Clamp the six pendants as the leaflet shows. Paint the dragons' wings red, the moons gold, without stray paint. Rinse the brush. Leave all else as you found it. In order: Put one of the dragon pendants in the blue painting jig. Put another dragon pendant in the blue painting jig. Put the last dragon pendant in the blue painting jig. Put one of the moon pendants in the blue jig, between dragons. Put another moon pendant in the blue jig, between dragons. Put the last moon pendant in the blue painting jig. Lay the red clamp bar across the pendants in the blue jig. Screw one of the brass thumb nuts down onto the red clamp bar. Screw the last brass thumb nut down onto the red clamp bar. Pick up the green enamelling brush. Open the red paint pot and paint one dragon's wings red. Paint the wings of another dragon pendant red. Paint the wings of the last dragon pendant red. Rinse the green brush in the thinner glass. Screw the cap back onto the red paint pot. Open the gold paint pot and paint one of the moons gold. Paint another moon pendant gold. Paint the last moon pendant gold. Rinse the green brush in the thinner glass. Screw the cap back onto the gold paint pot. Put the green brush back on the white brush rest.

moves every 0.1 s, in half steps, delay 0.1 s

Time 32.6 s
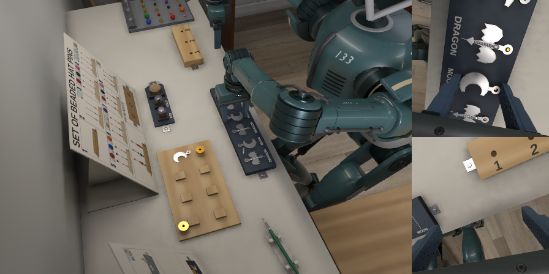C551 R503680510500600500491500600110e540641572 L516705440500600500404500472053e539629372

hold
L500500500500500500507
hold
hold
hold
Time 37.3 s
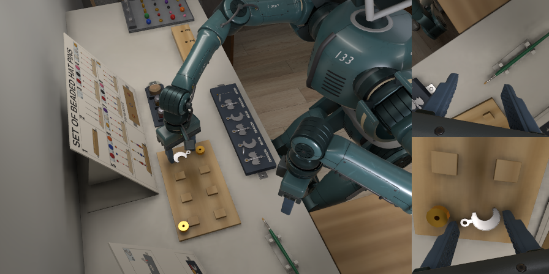C551 R476708409500600500419500441061e513636471 L543680355500600500451500413060e607638319

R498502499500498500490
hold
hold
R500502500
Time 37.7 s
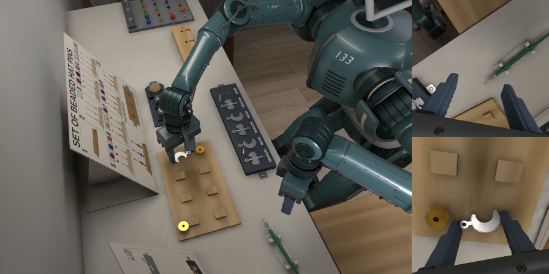C551 R476708408500600500419500441054e513637471 L543680355500600500451500413060e607638319

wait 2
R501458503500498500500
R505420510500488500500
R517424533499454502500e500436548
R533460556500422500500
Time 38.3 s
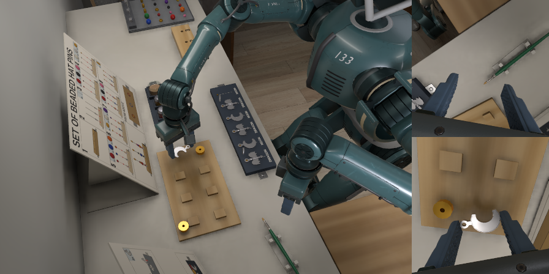C551 R476699409500600500421500438054e513632473 L542680355500600501451500413060e607638319

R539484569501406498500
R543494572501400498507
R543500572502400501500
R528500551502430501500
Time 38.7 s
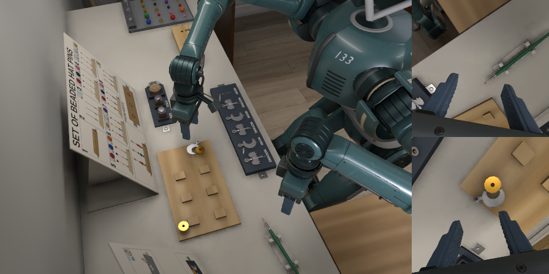C551 R484694422500600500474500403051e511623490 L543680355500600501451500413060e607638319

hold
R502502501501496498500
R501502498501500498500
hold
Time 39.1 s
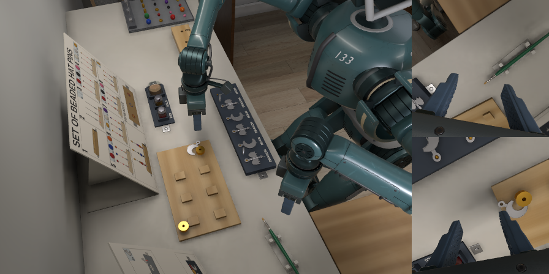C551 R487694429499600500505500400052e510622498 L543680355500600501451500413060e607638319

hold
R492500464500540500507
R486504431500574500511
R487524429500574500500
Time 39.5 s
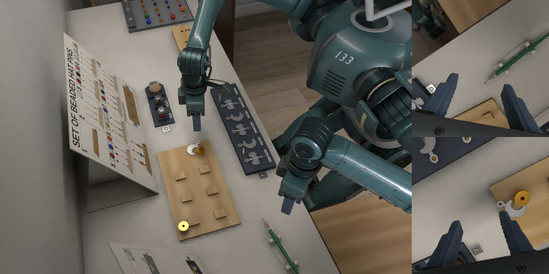C551 R487694426500600500495500400055e510623495 L543680355500600500451500413060e607638319

R491540449500554500500
R493532475500530500500
hold
hold
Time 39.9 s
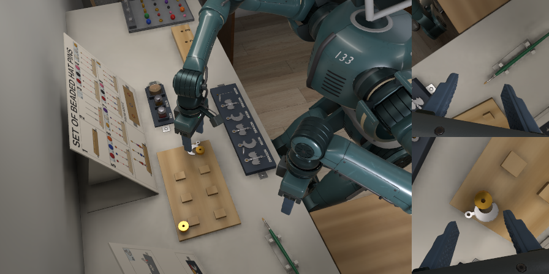C551 R484700415501600501455501410063e511627482 L542680355500600500451500413060e607638319

hold
R500516500497500501500
R500532500497502501500
R502538501500502500500
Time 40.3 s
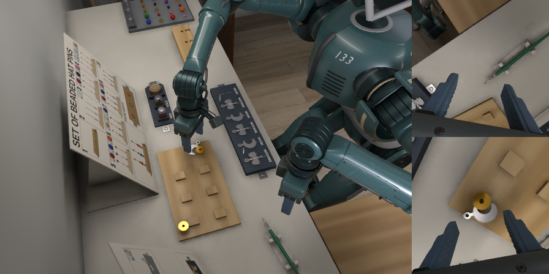C551 R484701415500600500455500411063e511628482 L543680355500600500451500413060e607638319

R500532500
R500520500
hold
hold
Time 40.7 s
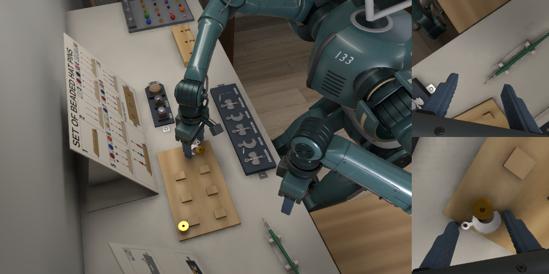C551 R485707415500600500454500411063e510631482 L543680355500600500451500413060e607638319

R500502500500500500489
hold
hold
hold
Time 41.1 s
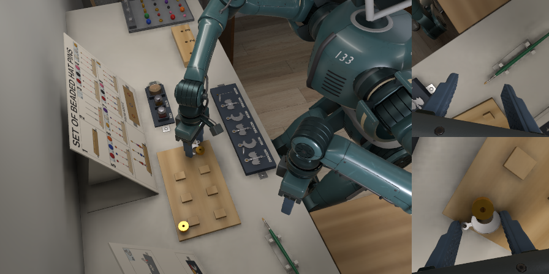C551 R485707415500600500454500411053e510631482 L543680355500600500451500413060e607638319

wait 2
R501458503500496500500
R503420509500488500500
R515424534500458500500
R528460559500424500500
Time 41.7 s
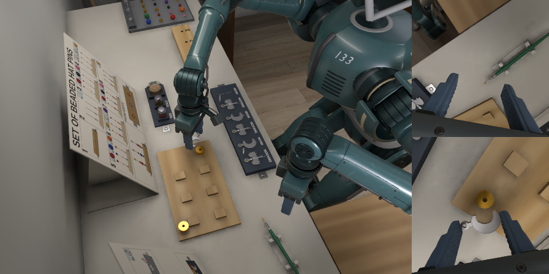C551 R485697416500600500461500408053e511627483 L543680355500600501451500413060e607638319

R532486573500408500500
R534494573500404500500e493488582
R536500574503404499500e496494579
R536500574503404499500e498500579
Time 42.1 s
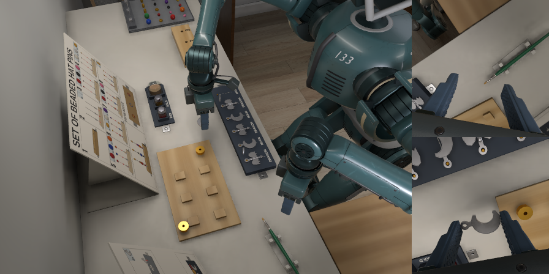C551 R492694431499600500526500404053e510622500 L542680355500600501451500413060e607638319

R534500573500404500500e502506580
R534500573500404500500
R534500573503402499500
R534500573503402499500
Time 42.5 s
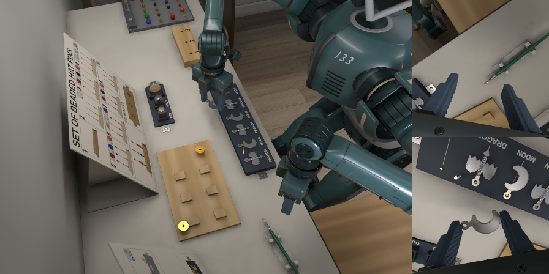C551 R499694447499600500583500444053e510623517 L543680355500600501451500413060e607639319

R534502573501404498500
R534506571501408498500e519516573
R528524559500424500500
R520540542500444500500
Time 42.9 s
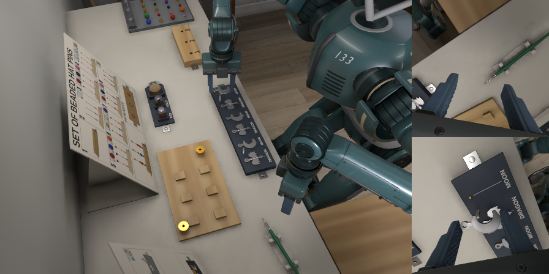C551 R507695462500600500600500509053e513627534 L542680355500600501451500413060e607638319

R510532522501470498500
hold
hold
hold
R498514506502502501500
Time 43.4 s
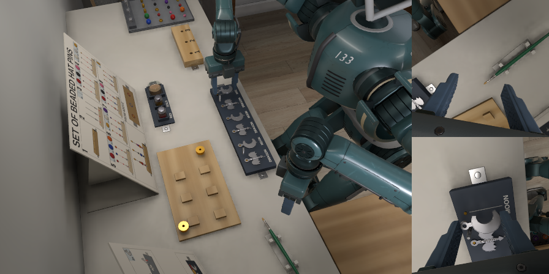C551 R508700466500600500596500528053e514631539 L543680355500600500451500413060e607638319

R498526512502504501500
R499528510500504500500
R499522504
R499512502
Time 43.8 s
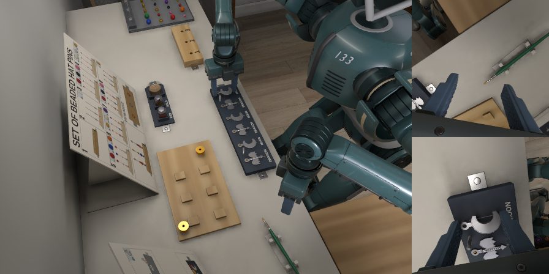C551 R508704468500600500597500526053e514633540 L542680355500600500451500413060e607638319

R500504500
R500502500
hold
R500502500500500500507 L500502492500494500496
L504506455500466500500
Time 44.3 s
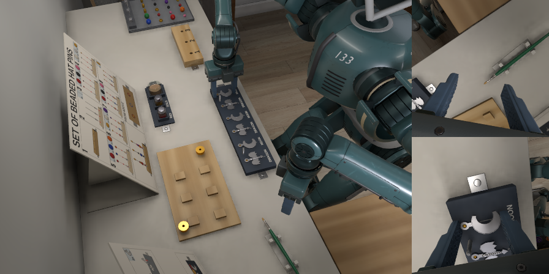C551 R508705468500600500597500526053e514633540 L543680355500600500451500413060e607638319

R498494499 L508512414500434500492
R498456499 L509516392500418500500
R500422500e517462507 L509518390500416500497
R500436500 L511516390500416500500
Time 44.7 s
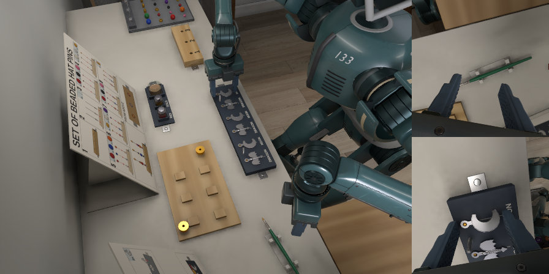C551 R508702468500600500597500526060e514632541 L544682340500600501489501401052e614644318

L511516390500416500496
L509516390498414499500
L509516390498414499496
L509516390497416501500
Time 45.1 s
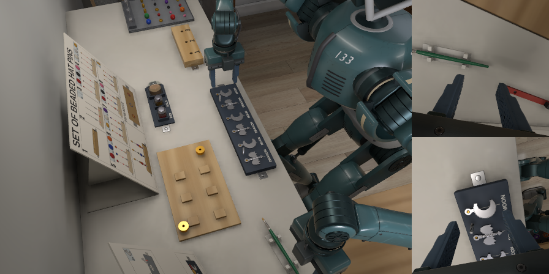C551 R508694468500600500597500526060e516628541 L546686317500600501549501413045e619649318

R500500500 L507516389497416501496
L507516389500416500500
L507516389500416500497
L507516389498416499500e465478499
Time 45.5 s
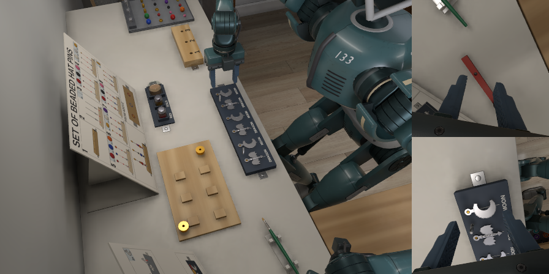C551 R508694468500600500597500526060e516628541 L548689294500600501591501458037e617649318

L508518394498418499500e458470501
L505528409497430501500e456480501
L505538430497446501500
L502528461498470499500
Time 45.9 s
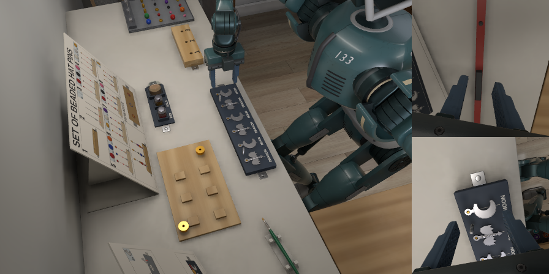C551 R508694468500600500597500526060e516628541 L551694272500600502599500514034e609645318

L498510485498490499497
hold
hold
hold
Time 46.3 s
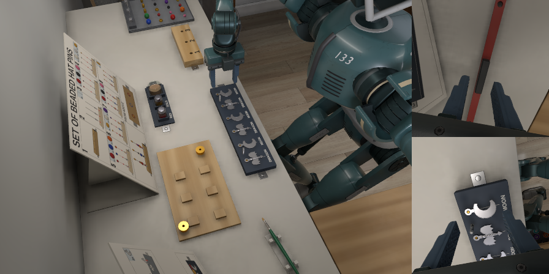C551 R508694468500600500597500526060e516628541 L551697267500600501596500527031e605645318

hold
L503520499
L507542498
L507550498500498500500
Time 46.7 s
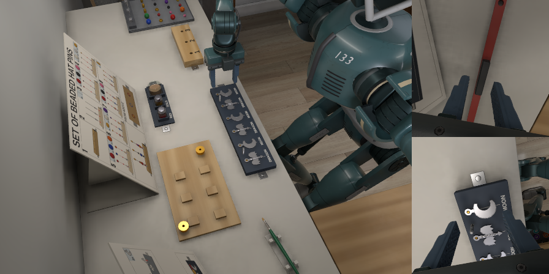C551 R508694468500600500597500526060e516628541 L551700267500600501596500527031e605645318

L502542501
L500526500
hold
hold
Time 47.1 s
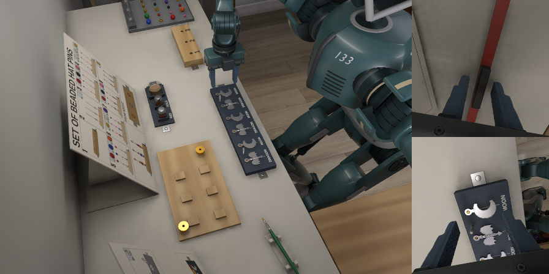C551 R508694468500600500597500526060e516628541 L552708267500600501596500528031e606647318

hold
L500500500499500502488
hold
L500500500500500500500
hold
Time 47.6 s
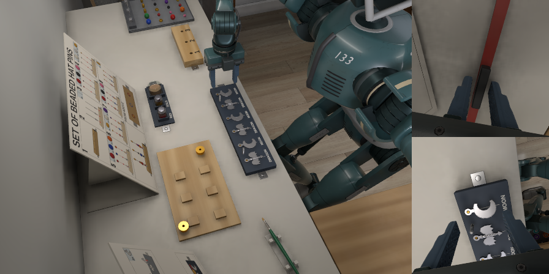C551 R508694468500600500597500526060e516628541 L552708267499600500596501528020e607648318

L500500500500500500489
hold
hold
hold
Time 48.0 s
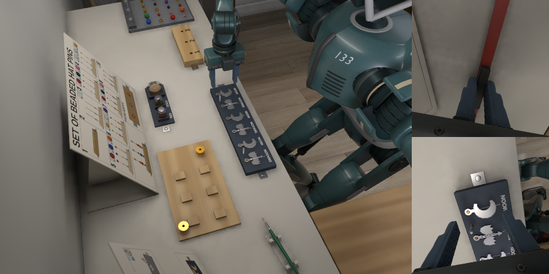C551 R508694468500600500597500526060e516628541 L552708267499600500596500528011e607648318

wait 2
R494486540500514500500 L500462500
R490472581500528500500 L499426504500502500500
R488466599500534500500 L496416526498512499500
R489466597500532500500 L491436548497522497500
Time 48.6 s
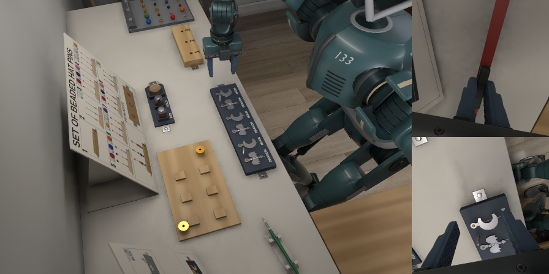C551 R507690479500600500599500513060e521629549 L552698267499600500596501527011e607646318

R487466596500532500500e565522575 L485464567496532499500
R486466598500532500500e565524566 L483484583496538499500
R486466598502534501500e562528557 L480494590498542499500
R488468591502532501500e553530544 L480496590498542499500
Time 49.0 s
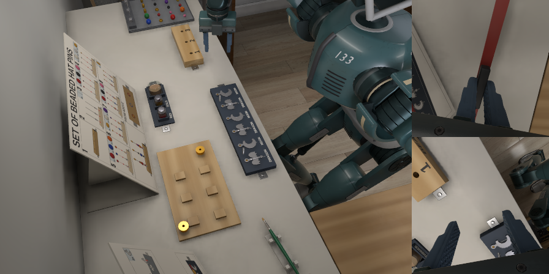C551 R504683500500600499599500489060e534634565 L549691282500600497600500502011e614647318

R492480558502520501500 L480496590497542501500
R497492522 L480496590497544501500
L478498590500544500500
L476500591500546500500
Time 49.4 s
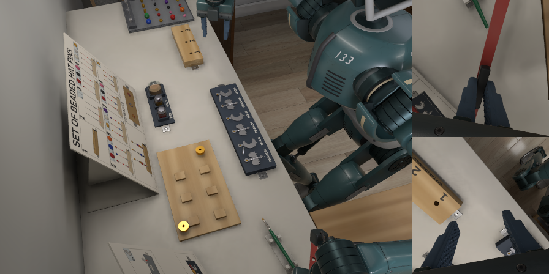C551 R503680510500600500597500477060e542639572 L544690301498600495596500471011e617649318

L475498593500546500500
L474498590500548500500
L474500590500548500500
L472500590500548500500
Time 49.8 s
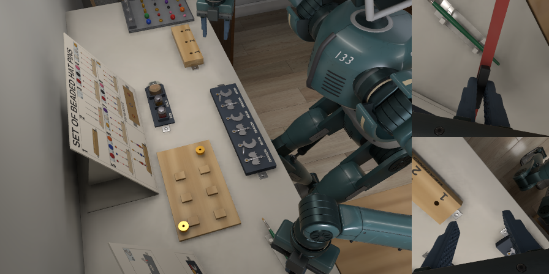C551 R503680510500600500597500477060e542639572 L539690320496600495580500440011e615648318

L472500590503550499500
L472502590503550499500
L472500590502550501500e456470505
L472500590502552501500e451468508
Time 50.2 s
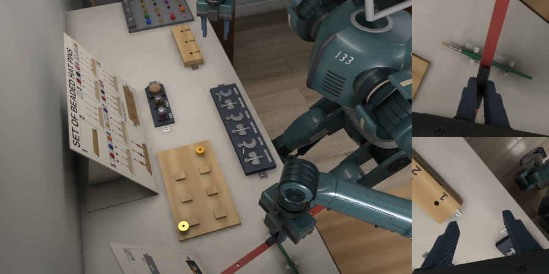C551 R503680509500600500597500477060e542639572 L533690340495600497553500415011e607644318

L473500588501552498500e442470511
L473502588501550498500e439470514
L470502589501550498500
L470500589503552499500
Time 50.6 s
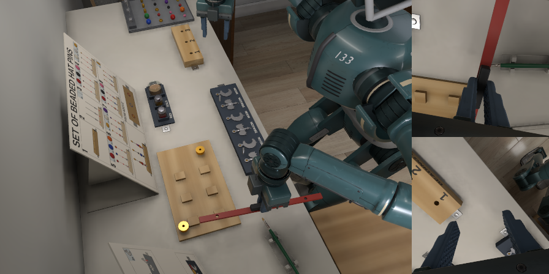C551 R503680509500600500597500477060e542639572 L527690358495600499518500402011e595637320

L471502587503552499500
L471502587500552500500
L470502589500552500500e427478538
L471502587501552498500e428480543
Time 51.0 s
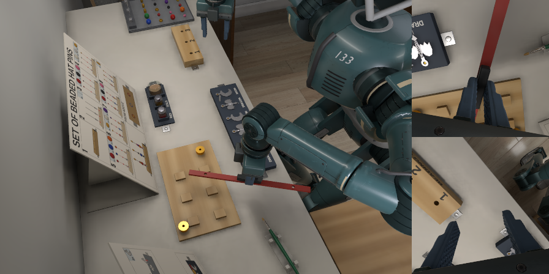C551 R503680509500600500597500477060e542639572 L520691377496600500479500402011e580632326

L471502587501552498500e429486547
L471502587501552498500e430490551
L471500587500552500500
L471500587500552500500
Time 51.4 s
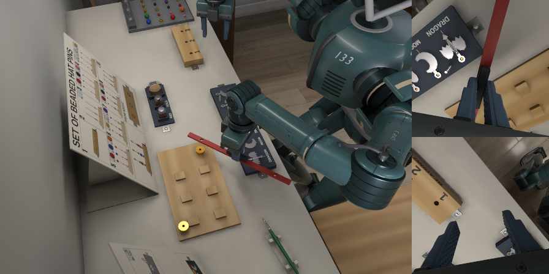C551 R503680510500600500597500477060e542639572 L514691396498600501444500417011e564629336

L471502587498552499500
L471502587498552499500
L471502587500552500500
L471504585500550500500
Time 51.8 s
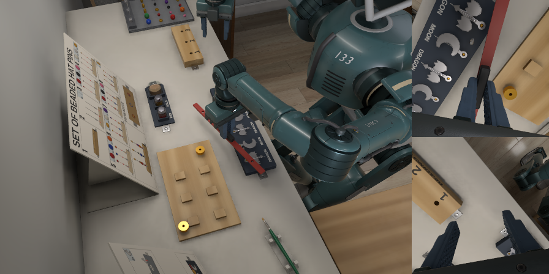C551 R503680510500600500597500477060e542639572 L508691414499600501417500445011e550629350

L474508576498546499500
L478514562498536499500
L487512536500520500500
L496504511502508501500
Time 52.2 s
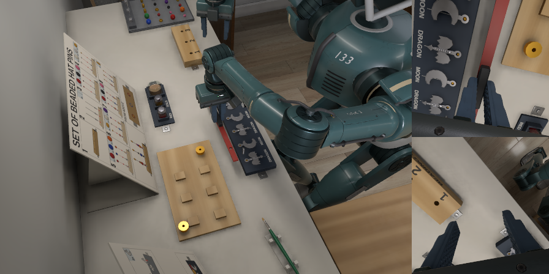C551 R503680510500600500597500477060e542639572 L502694429501600500404500472011e541631364

hold
hold
L516502503e505488497
L533502508500498500500e505488497
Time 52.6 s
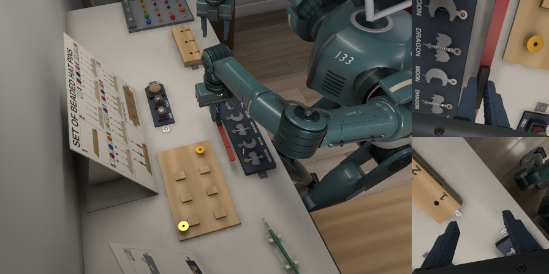C551 R503680510500600500597500477060e542639572 L502694429500600500404500474011e540632365

L541502511
L539504510500498500500
L531506508
L522508505500498500500
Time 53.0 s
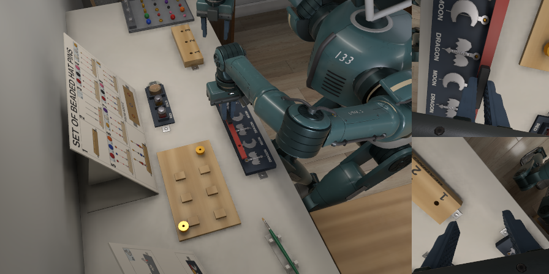C551 R503680510500600500597500477060e542639572 L511695432500600500404500473011e541630364

L510508501
L504504499
hold
hold
hold
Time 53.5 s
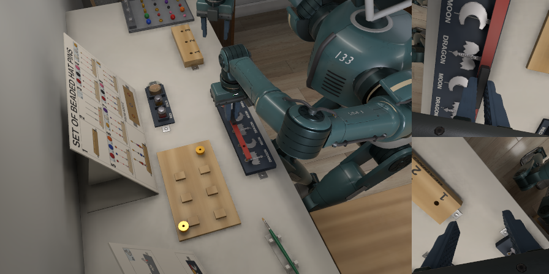C551 R503680510500600500597500477060e542639572 L513696432500600500404500472011e541630364

L499502502
L499504502
L500508500
L500510500
L500510500
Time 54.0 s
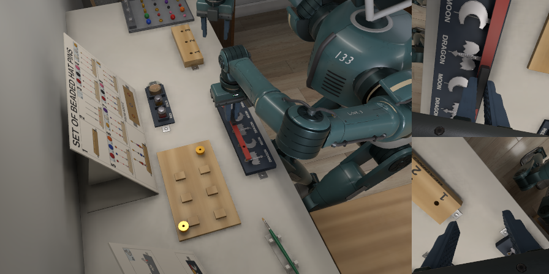C551 R503680510500600500597500477060e542639572 L513697432500600500404500472011e541631364

L500510500
L500512500
L500512500
L500512500
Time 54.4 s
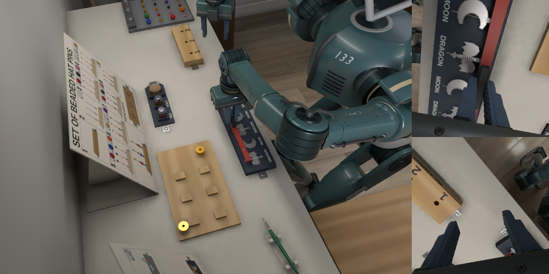C551 R503680510500600500597500477060e542639572 L513700432500600500404500472011e541632364

L500510500
L500510500
L500510500
hold
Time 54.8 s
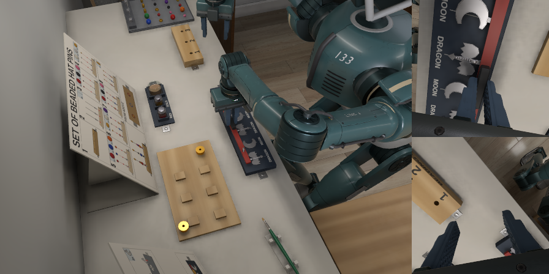C551 R503680510500600500597500477060e542639572 L513702432500600500404500472011e540633364

L500502500
hold
hold
L500502500500500500505
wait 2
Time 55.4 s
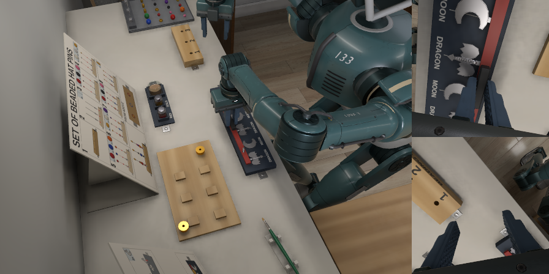C551 R503680510500600500597500477060e542639572 L513703432500600500404500472016e540634364

hold
L500500500500500500510
hold
hold
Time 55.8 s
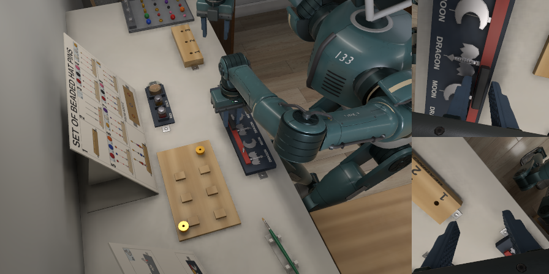C551 R503680510500600500597500477060e542639572 L513703432500600500404500472026e540634364

hold
L497480497500494500500
L490444491500480500500
L479434479500458500503
L466460466500430500500e516470488
